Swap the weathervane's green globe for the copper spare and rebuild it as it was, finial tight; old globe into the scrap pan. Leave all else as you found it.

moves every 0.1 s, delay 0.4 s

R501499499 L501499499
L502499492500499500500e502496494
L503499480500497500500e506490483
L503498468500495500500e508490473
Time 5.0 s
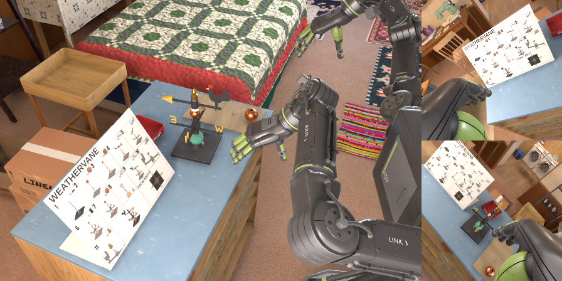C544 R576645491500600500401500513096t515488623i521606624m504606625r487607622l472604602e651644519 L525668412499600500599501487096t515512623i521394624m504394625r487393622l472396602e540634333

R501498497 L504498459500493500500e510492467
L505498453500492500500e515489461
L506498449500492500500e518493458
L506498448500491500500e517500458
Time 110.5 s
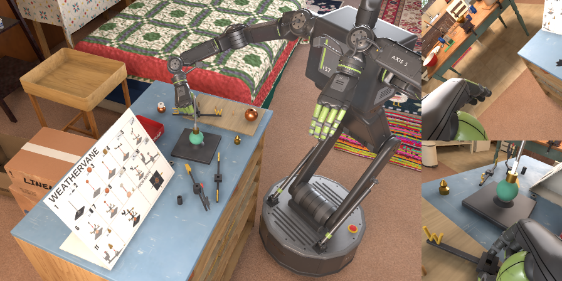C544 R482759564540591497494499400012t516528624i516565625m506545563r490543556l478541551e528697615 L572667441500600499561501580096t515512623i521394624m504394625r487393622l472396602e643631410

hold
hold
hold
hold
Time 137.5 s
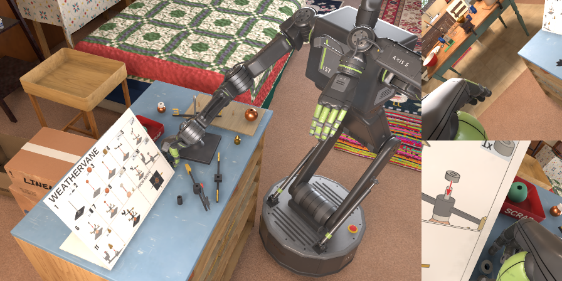C544 R458760497493600494433500574020t515523624i515571625m506543574r490540566l478539560e524702543 L572667441500600499561501580096t515512623i521394624m504394625r487393622l472396602e643631410

hold
hold
hold
hold
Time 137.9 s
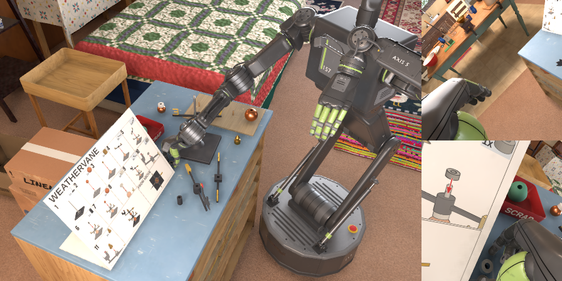C544 R458761497493600494433500574020t515523624i515571625m506543574r490540566l478539560e524702543 L572667441500600499561501580096t515512623i521394624m504394625r487393622l472396602e643631410

Rt500501500
Rt500505500i500496500
hold
R501499500
Rt500503500i500496500
Rt500503500i500496500
Rt500503500i500496500
Rt499503500i500496500
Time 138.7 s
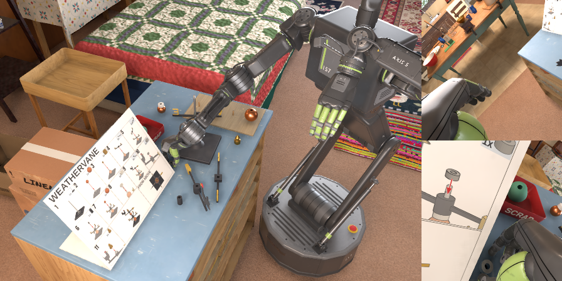C544 R458761497493600494433500574014t515527624i515568625m506543574r490540566l478539560e524702543 L572667441500600499561501580096t515512623i521394624m504394625r487393622l472396602e643631410

Rt499503500i500496500
Rt500503500i501495500
Rt500499500i500499500
Rt501504499i501495499m500500499r500500499l501500499
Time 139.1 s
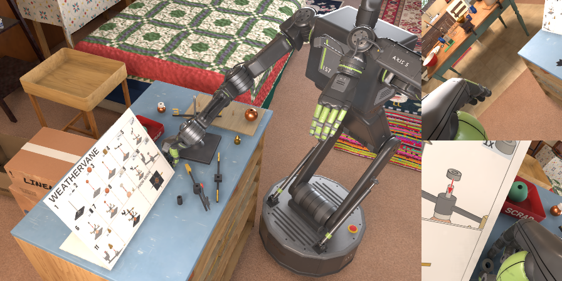C544 R458761497493600494433500574009t515530624i515565625m506543574r490540566l478539560e524702542 L572667441500600499561501580096t515512623i521394624m504394625r487393622l472396602e643631410

Rt501508497i501492497m500500497r500500497l501500497
hold
Rt501509498i501492498m500500497r500500497
R501497501m500500497r500500497l501501497
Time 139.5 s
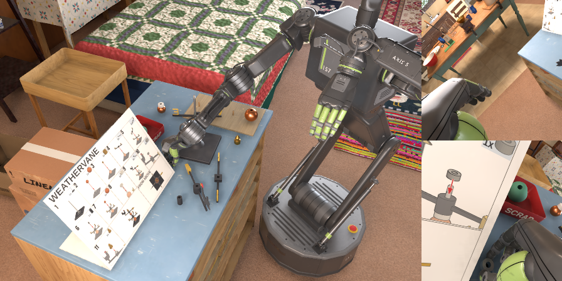C544 R458761497493600494433500574008t515531624i515563626m506543574r490540566l478539560e524702542 L572667441500600499561501580096t515512623i521394624m504394625r487393622l472396602e643631410

R501489501t501507499i501494499m500500497
R500479502500499500500t500504499i500496499m500500497r500500497
R501467504500496500500m500500497r500501498l500501498
R503457507500492500500i499500500l500501499
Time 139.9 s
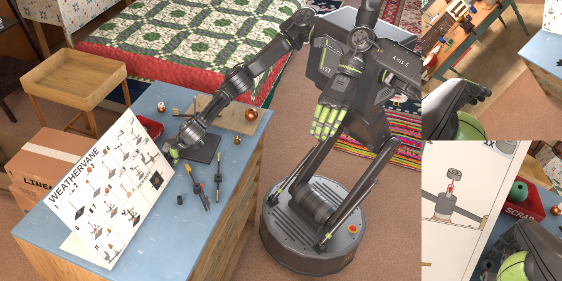C544 R458761497493600494433500574006t515532624i516562625m507544571r490540563l479539557e524702542 L572667441500600500561501580096t515512623i521394624m504394625r487393622l472396602e643631410

R505453510500487500500t500501500i500499500m500500499
R505462511500486500500t500500501i500499501m499500507r500499506l500498506
R504481507500491500500l500498506
Rt499501501i500498501
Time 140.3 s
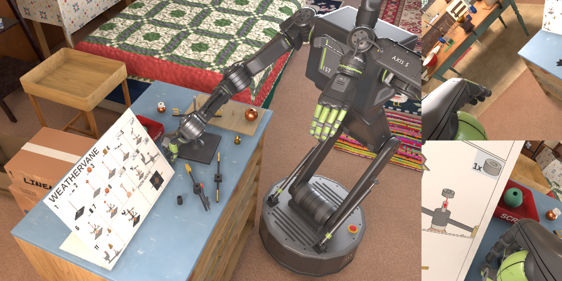C544 R458750498494600494430500572000t515537623i516557624m507544567r490541560l479540554e521701549 L572667441500600500561501580096t515512623i521394624m504394625r487393622l472396602e643631410

Rt500502501i501496501m500500502
R501499500t500503500i501495500
Rt500504500i500500501
Rt500500501m500500502
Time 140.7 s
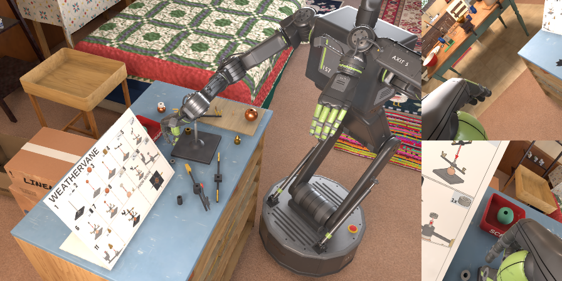C544 R460738501495600493420500560000t515536624i516557625m506543573r490540565l479539559e518701557 L572667441500600499561501580096t515512623i521394624m504394625r487393622l472396602e643631410

Rt499486503i500512503m499502516
Rt500469503i502533502m499514536
Rt501462501i505542500m500545547
Rt501467498i505534498m501559535
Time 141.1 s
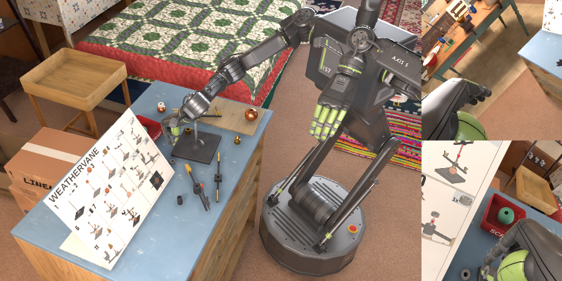C544 R460738500495600493420500560000t515539624i517553626m506543574r490540566l479539560e518701557 L572667441500600500561500580096t515512623i521394624m504394625r487393622l472396602e643631410

Rt500474495i505521496m501550515
Ri503511497m501524502
Ri502507498m500508499
hold
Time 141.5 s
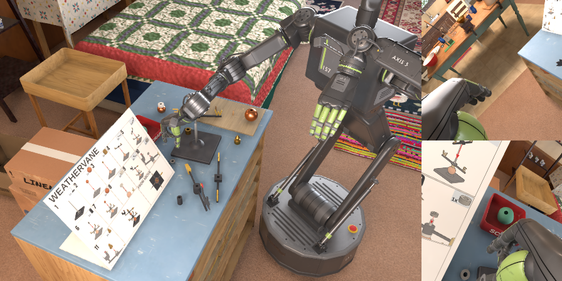C544 R460738501495600493420500560041t515514628i518583629m505556610r490540566l479539560e518701557 L572667441500600499561501580096t515512623i521394624m504394625r487393622l472396602e643631410

Rm500502500
hold
hold
hold
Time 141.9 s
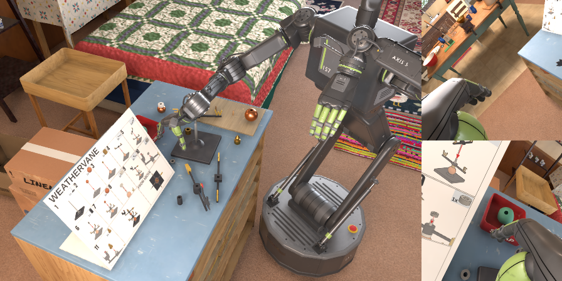C544 R460738501495600493420500560096t515488623i523604625m506605625r490540566l479539560e518701557 L572667441500600499561501580096t515512623i521394624m504394625r487393622l472396602e643631410

hold
Rt500513502i500493501m500493500
R500500501t500517502i500488501m500488500
R500502501t500516501i500487501
R501503501500499500500t500511500i500489500m500489500
R501505500t500511500i500489500m500488500
R500506500500499500500t500514500i500490500m500488500
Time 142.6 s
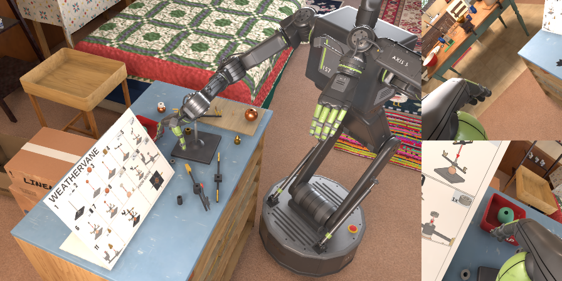C544 R460738501495600493420500560094t515494624i523601625m506603626r490540566l479539560e518701557 L572667441500600499561501580096t515512623i521394624m504394625r487393622l472396602e643631410

R501508500500499500500t500514500i500489500m500488500
R501509500500498501500t500510500i500489500m500488500
R500511500t500502500i500489500m500488500
R500511500500498500500t500502500i500494500m500494500
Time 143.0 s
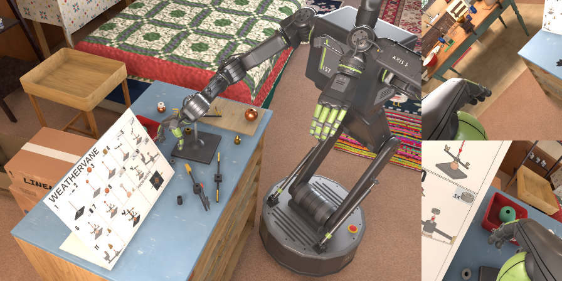C544 R460741500495600493419500559057t515513625i523584626m506586626r490540566l479539560e519702557 L572667441500600499561501580096t515512623i521394624m504394625r487393622l472396602e643631410

R501511500t500499500i500499500m500499500
R501510500499498500500t500506499i500497499m500498499r500500499l500500499
R500510500t500500499i500499500m500499500r500500501l500501500
R500509500500499500500t500504499i500496499m500497499r499500500l500500499
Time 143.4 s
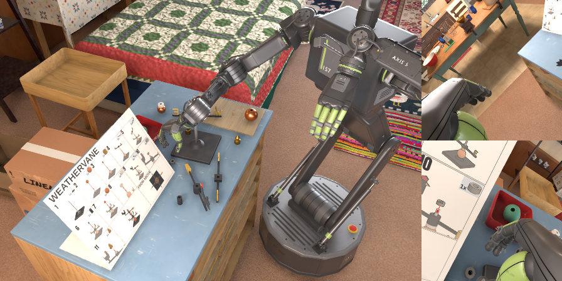C544 R460746500495600493418500557036t515521625i523572626m506572626r490540566l479539560e520703557 L572667441500600499561501580096t515512623i521394624m504394625r487393622l472396602e643631410

R501508500500499500500t500499500i501500500m500499500r500500501l500500501
R501506500500499500500
R500504501500499500500
R500502501i500501500
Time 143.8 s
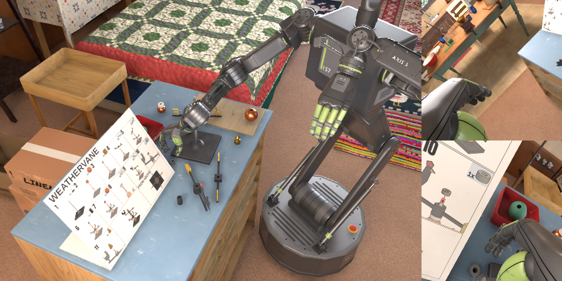C544 R460751500495600493417500555033t515523624i523570625m506571625r490540566l479539559e521705557 L572667441500600499561501580096t515512623i521394624m504394625r487393622l472396602e643631410

hold
hold
R501499500
hold
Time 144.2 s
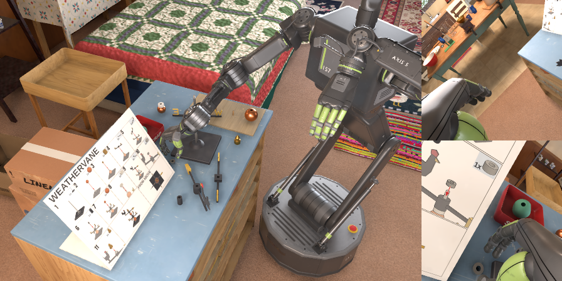C544 R460753500496600493416500554032t515523624i524570625m506571625r490540566l478539560e521706557 L572667441500600499561501580096t515512623i521394624m504394625r487393622l472396602e643631410

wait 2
R500505500501500500500
R500511499502500499500
R501514498502499499500
R500513499502500499500
R500508500
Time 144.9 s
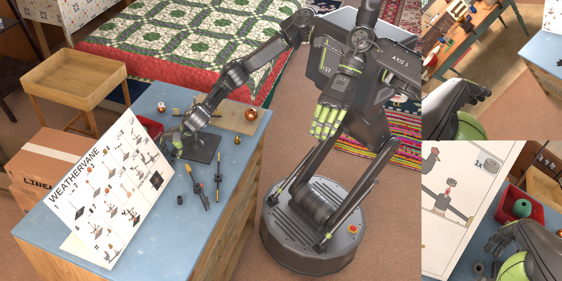C544 R460753499495600493416500554032t515523624i524571625m506571625r490540566l478539560e522706556 L572667441500600499561501580096t515512623i521394624m504394625r487393622l472396602e643631410

hold
R501498501500500500500
R501499501
hold
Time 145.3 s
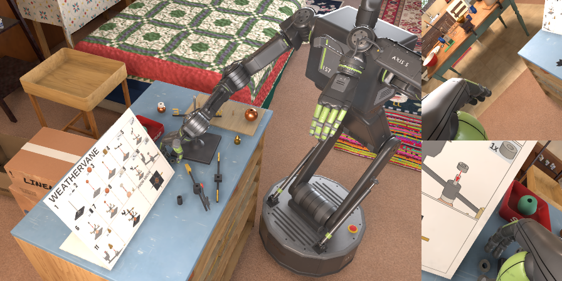C544 R460760499497600496416500554033t515523624i524571625m506571625r490540566l478539560e523706553 L572667441500600499561501580096t515512623i521394624m504394625r487393622l472396602e643631410

hold
R501500501
R501501501
R501502501
R500503501
R500503501
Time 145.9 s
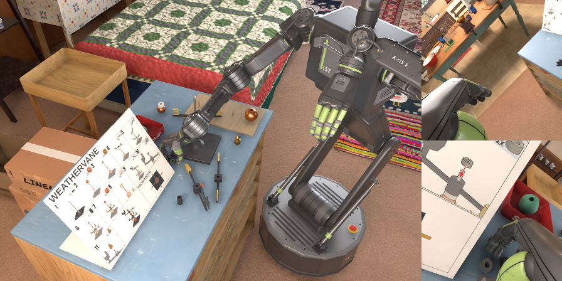C544 R460760499498600496416500554033t515523624i524571625m506571625r490540566l478539560e523706553 L572667441500600499561501580096t515512623i521394624m504394625r487393622l472396602e643631410

R501498501
hold
hold
hold
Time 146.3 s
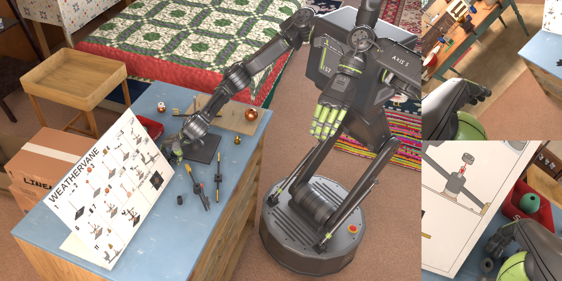C544 R459761499497600496416500554032t515523624i524571625m506570624r490540566l478539560e523707552 L572667441500600499561501580096t515512623i521394624m504394625r487393622l472396602e643631410

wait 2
R501499500t500504500i500496500m500496500
hold
Ri500496500m500496500
Rt500503500i500496500m500496500
Rt500503500i500496500m500496500
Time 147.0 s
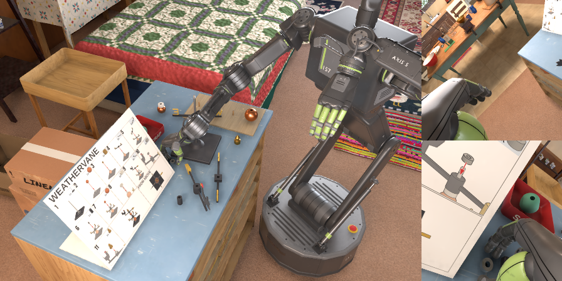C544 R460761499498600496416500554032t515523624i524571625m506571625r490540566l478539560e523707553 L572667441500600499561501580096t515512623i521394624m504394625r487393622l472396602e643631410

Rt500503500i500496500m500496500
Rt500503500i500496500m500496500
Rt500503500i500496500m500496500
Rt500503500i500496500m500496500
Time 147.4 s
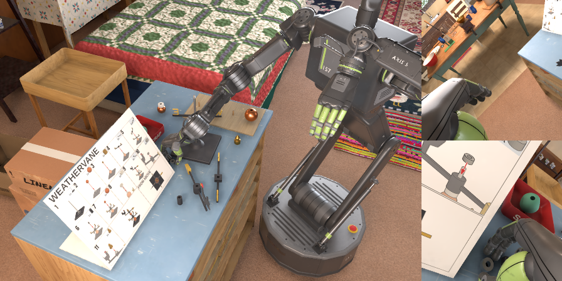C544 R460761499497600496416500554024t515527624i524566625m506566625r490540566l478539560e523707552 L572667441500600499561501580096t515512623i521394624m504394625r487393622l472396602e643631410

Rt500501500i500495500m500495500
Ri499500500m501500500
Rt500506498i499499499m500499499r500500498l501500498
R501500501t501510497i499498498m500498498r500500497
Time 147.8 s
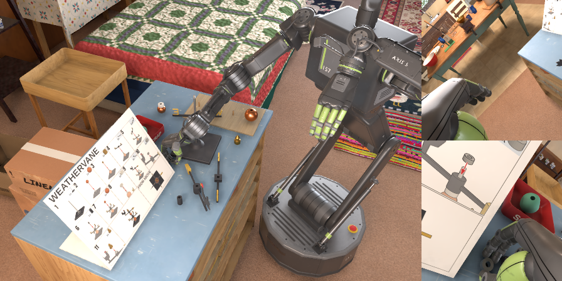C544 R460761499498600496416500554016t515530624i524561625m506561625r490540566l478539560e523707552 L572667441500600499561501580096t515512623i521394624m504394625r487393622l472396602e643631410

Rl501500497
Ri499496499m500496498r500500497l501500497
Rr500500497
Rt500507499i499495499m500496499l501500497
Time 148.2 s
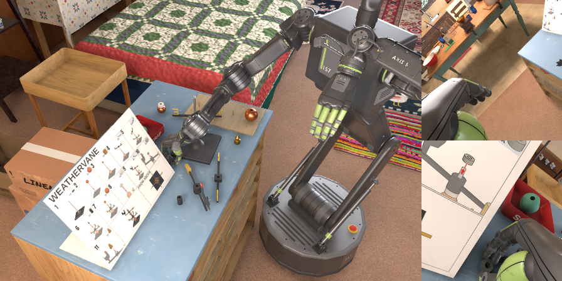C544 R460761499498600496416500554014t515531624i524560625m506560625r490540565l479539559e523707552 L572667441500600499561501580096t515512623i521394624m504394625r487393622l472396602e643631410

Rr500500497
hold
Rr499500497l500500498
hold
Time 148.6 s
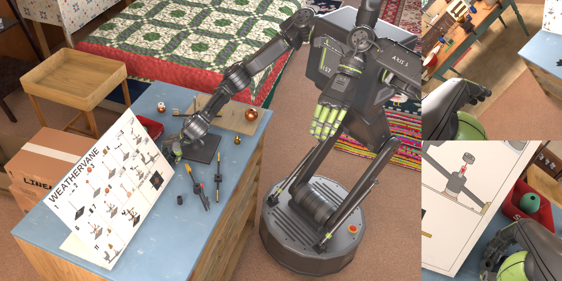C544 R460761499497600496416500554013t515532624i523560625m506560625r491540562l479539556e523707552 L572667441500600499561501580096t515512623i521394624m504394625r487393622l472396602e643631410

hold
R501496500r500501499l500501499
R501492500
R500488501
R500486502
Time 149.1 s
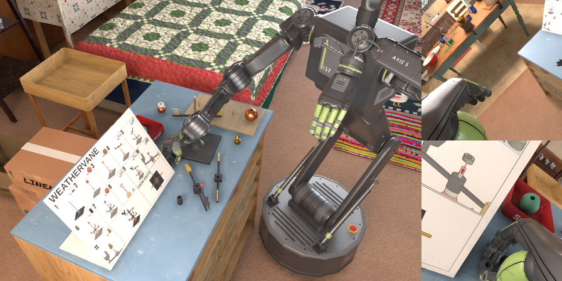C544 R460761499497600496416500554013t515532624i524560625m506559625r490540558l479539553e523707552 L572667441500600499561501580096t515512623i521394624m504394625r487393622l472396602e643631410

R501480501t500503499i500498500m500498499r500502499l500501499
R503475499500498500500t500499501i501500501m500498501r500500509l500499508
R505479497500497500500t500499502i501499502
R504490498500498500500i501498501m500498502l500499507
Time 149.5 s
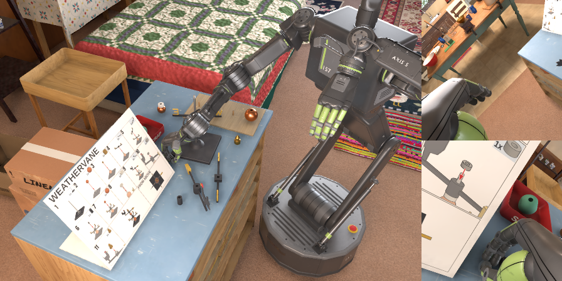C544 R460758499498600496416500554003t515538623i523556624m506556624r490540558l479540552e523706553 L572667441500600499561501580096t515512623i521394624m504394625r487393622l472396602e643631410

Rt500502501i500496501m500496501
R500499501t500505500i500495500m500496500
Rt500504500i500498500
Rt499495502i500509502m500496496
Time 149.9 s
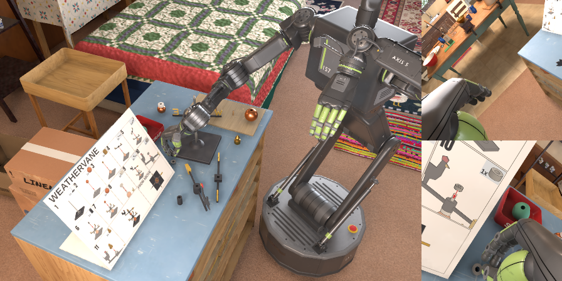C544 R461749498498600496414500552002t515538624i524555626m506554625r490540565l479539559e521704554 L572667441500600499561501580096t515512623i521394624m504394625r487393622l472396602e643631410

R501499501t499477503i501526503m498488481
Rt498463501i497545501m498487464
Rt501460498i494541498m500495459
Rt501469496i492532495m501503470
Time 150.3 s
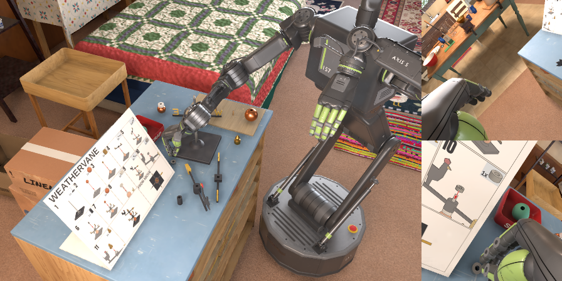C544 R461749498498600496414500552000t515541625i524551626m506551625r490540566l479539560e521704554 L572667441500600499561501580096t515512623i521394624m504394625r487393622l472396602e643631410

Rt501480496i494518495m502505484
Rt500489498
Rm501502497
Rm500501499
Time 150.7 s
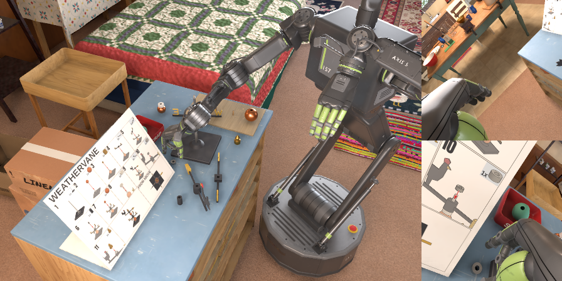C544 R461749498498600496414500552047t514503626i520592628m505539585r490540566l479539560e521704554 L572667441500600499561501580096t515512623i521394624m504394625r487393622l472396602e643631410

hold
Rt500507501i499492500
Rt500515501i499488501
R501499501500501500500t500515499i499488500
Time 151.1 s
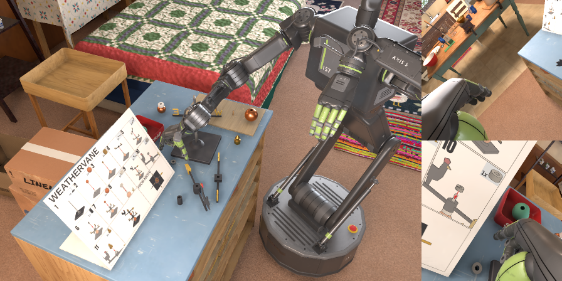C544 R461749498498600496414500552070t515488623i516603625m506543574r490540566l479539560e521704554 L572667441500600499561501580096t515512623i521394624m504394625r487393622l472396602e643631410

R501499501500502500500t500513494i500489490
R500498501500503500500t500511487i500489485
R500498501500503500500t501511484i501489483
R500499501501503500500t501511488i501490490
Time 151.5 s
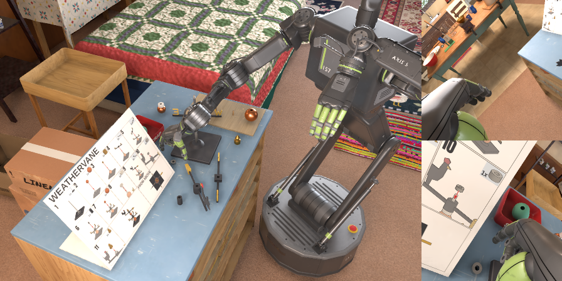C544 R461750498498600496415500552052t515501624i515592626m506543574r490540566l479539560e521704554 L572667441500600499561501580096t515512623i521394624m504394625r487393622l472396602e643631410

R501500501501504499500t501510494i501494498
R501500501501505499500t500503498i500499499m500500499r500500499l500500499
R500500502501505500500t501504499i501496500m501500500l501500500
R500501501500505500500i501496499m500500501
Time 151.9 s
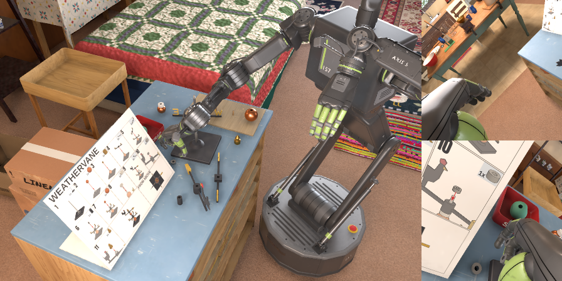C544 R461749498498600497417500556030t516515609i516577608m506543574r490540566l479539560e521704552 L572667441500600499561501580096t515512623i521394624m504394625r487393622l472396602e643631410

R500501501500505499500m500500501
R500501502501505499500t500502500
R500502502501505500500t500499500
R501502501501505500500t499500500i500497499m500500498l500500499
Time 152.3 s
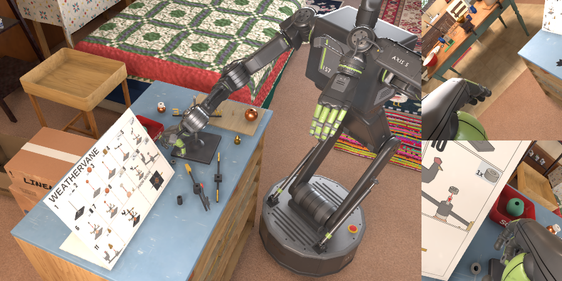C544 R461750498498600498421500562022t517521606i517572608m507543574r490540566l479539560e522703549 L572667441500600499561501580096t515512623i521394624m504394625r487393622l472396602e643631410

R501502501501504499500t500499500i500499500m500500499l499500500
R500503502500504499500t500503499i500497499m500500499l500500499
R500504502500503500500t500502500i500501500m500500501r500500501l500500501
R500504501500502500500
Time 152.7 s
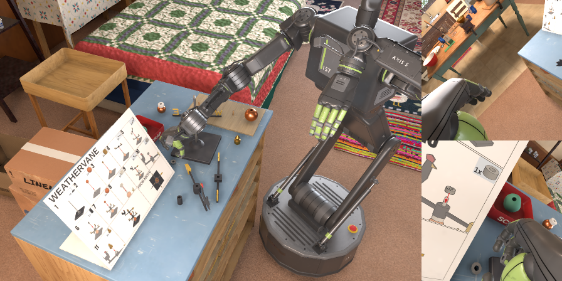C544 R461751498499600499426500567020t517522606i517570608m506544574r490540566l479539559e523702546 L572667441500600499561501580096t515512623i521394624m504394625r487393622l472396602e643631410

R501503501500502500500
R501502501
hold
hold
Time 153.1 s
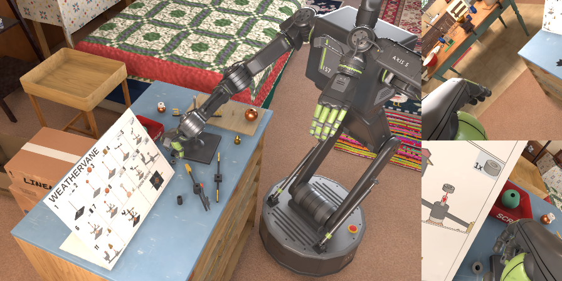C544 R460753499500600500429500571017t517524606i517569607m506543574r490540566l479539560e523702544 L572667441500600499561501580096t515512623i521394624m504394625r487393622l472396602e643631410

hold
R500506501501500499500
R500512501501499499500
R501515501501499499500
R501515501501499499500
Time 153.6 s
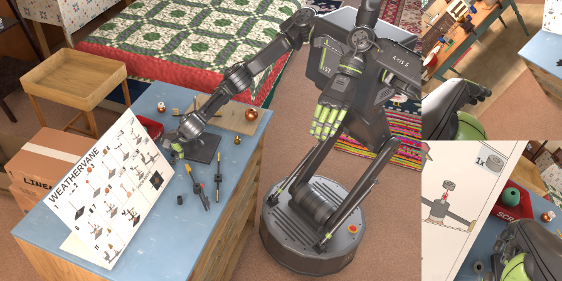C544 R460754499500600500430500572018t517524606i517570607m506544574r490540566l479539560e524702543 L572667441500600499561501580096t515512623i521394624m504394625r487393622l472396602e643631410

R501515501501499499500
R501513501501499499500
R500507502
R500501501
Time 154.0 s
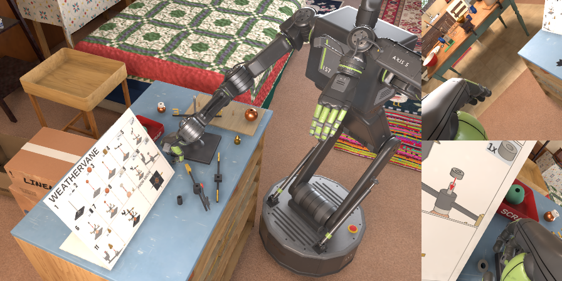C544 R460758499501600501430500571018t517524606i517570607m506544574r490540566l479539560e525702541 L572667441500600499561501580096t515512623i521394624m504394625r487393622l472396602e643631410

hold
hold
hold
R501500501
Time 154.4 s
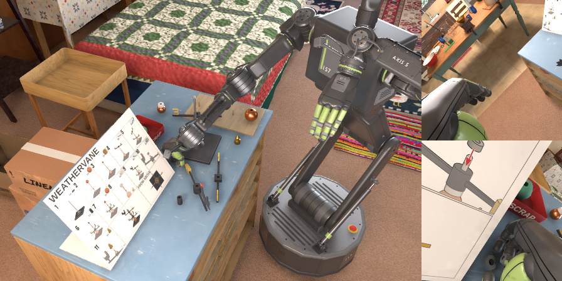C544 R460764499503600503429500570018t517524606i517570607m506544574r490540566l479539560e526702538 L572667441500600499561501580096t515512623i521394624m504394625r487393622l472396602e643631410

hold
R501500500
R501500501
R501500501
R501501502
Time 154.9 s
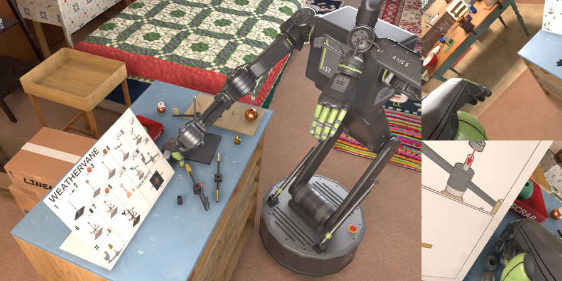C544 R460764499503600502429500570018t517524606i517570607m506544574r490540566l479539560e526702538 L572667441500600499561501580096t515512623i521394624m504394625r487393622l472396602e643631410

R501501501
hold
R501500501
hold
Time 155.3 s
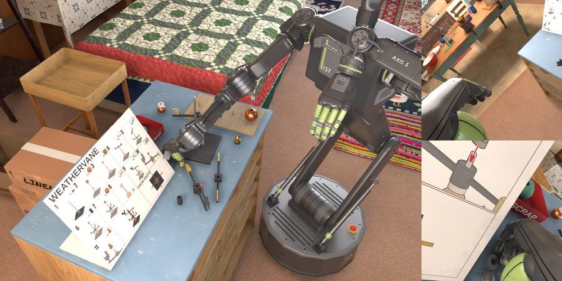C544 R460765498503600502429500570018t517524606i517570607m506544574r490540566l479539560e527701537 L572667441500600499561501580096t515512623i521394624m504394625r487393622l472396602e643631410

hold
R501500501501500501500t501505500i500496501
R501501501502500502500
R501501501502500502500i500496501
Ri500495500
R502500501
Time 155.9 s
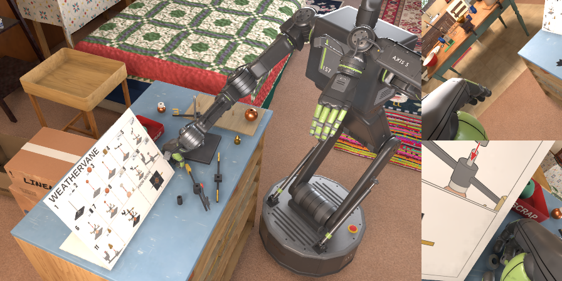C544 R460765498502600503429500570018t517524606i517570607m506544574r490540566l479539560e527701537 L572667441500600499561501580096t515512623i521394624m504394625r487393622l472396602e643631410

R501500501500500500500t500497500i501495500
R501500502i500495500
hold
Ri501496501
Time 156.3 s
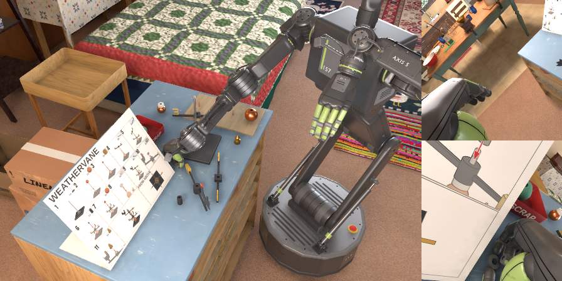C544 R460765498500600505429496570010t517529606i518564607m506543574r490540566l479539560e527701536 L572667441500600499561501580096t515512623i521394624m504394625r487393622l472396602e643631410

R501501501i501496501
Ri500498500
Rt500503499m500500499r500500499l500500499
Rt500505499i500498498m500500497r500500497l500500497
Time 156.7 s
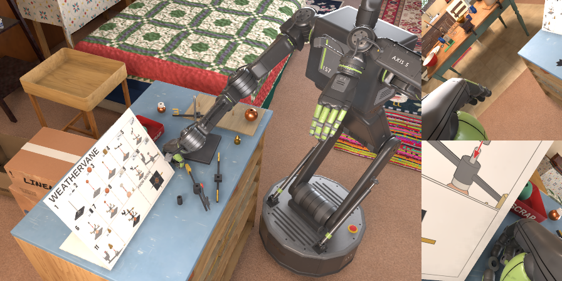C544 R460765499500600505429496570010t517526606i518560607m506543574r490540566l479539560e527701536 L572667441500600500561501580096t515512623i521394624m504394625r487393622l472396602e643631410

Rl501500497
Ri500496499m500500497r500500497
R501500502i501496499m500500497r500500497l501501497
R501498502m500500497
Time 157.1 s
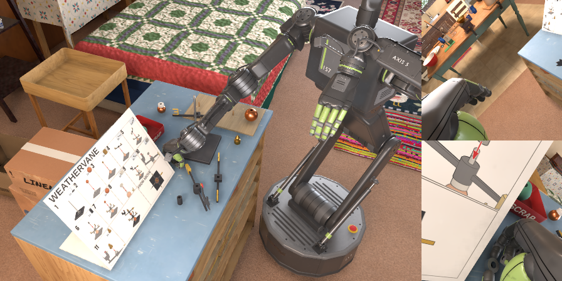C544 R460765499500600505429496570010t517526606i518558607m506543574r490540566l479539560e527701536 L572667441500600499561501580096t515512623i521394624m504394625r487393622l472396602e643631410

R501496502m500500497r500500497
R501493502m500500497r500500497l500500498
R501490501
R501490501i500495498m500500497r499501498l500500498
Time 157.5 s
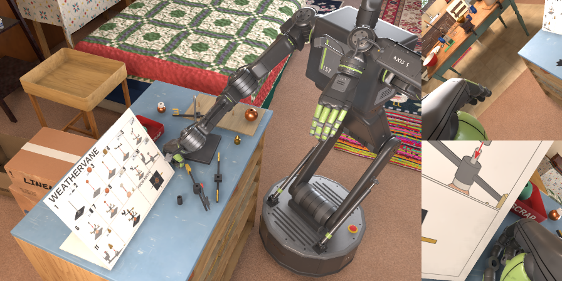C544 R460765498500600505429496570007t517529606i518559608m506544570r490540562l479540556e527701536 L572667441500600500561501580096t515512623i521394624m504394625r487393622l472396602e643631410

R500490501
R500490502
R500492501m500501499r500501499l500501499
hold
